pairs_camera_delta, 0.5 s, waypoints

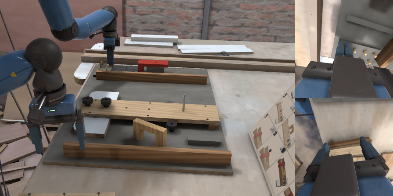R -206 112 787, 4 89 46, 99 -8 7, 90. L -174 -175 1573, -1 89 46, 2 46 -89, 7. Base. Camera 1411, 2 -89 -46

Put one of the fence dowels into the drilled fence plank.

R: position x=+0 y=+0 z=+0 | L: position x=+42 y=-12 z=-64 grip=-7 | base forward=+0 left=+0 turn_left=+0.0
